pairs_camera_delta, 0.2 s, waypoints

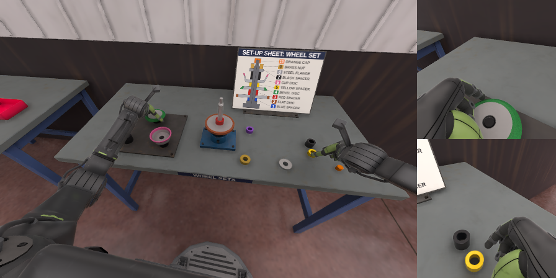R 447 49 609, -22 24 95, 90 -31 29, 33, tips 15 14 124, 15 79 126, 6 44 74, -10 40 66, -21 39 59. L -271 -125 771, 27 32 91, 71 57 -41, 66, tips 16 9 124, 16 -100 125, 6 -45 63, -10 -43 55, -22 -42 51. Base. Camera 1341, 0 -67 -74

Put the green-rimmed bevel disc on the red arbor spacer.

R: position x=+0 y=+0 z=+0 grip=-1 thumb thumb_x=+0 thumb_y=+0 thumb_z=+0 index index_x=+0 index_y=+0 index_z=+0 middle middle_x=+0 middle_y=+0 middle_z=-1 ring ring_x=+0 ring_y=+0 ring_z=+0 little little_x=+0 little_y=+0 little_z=+0 | L: position x=+0 y=+0 z=+0 grip=+4 thumb thumb_x=+0 thumb_y=+2 thumb_z=+0 index index_x=-1 index_y=-4 index_z=-1 middle middle_x=+0 middle_y=+0 middle_z=+7 ring ring_x=+0 ring_y=+2 ring_z=+5 little little_x=+0 little_y=+2 little_z=+5 | base forward=+0 left=+0 turn_left=+0.0
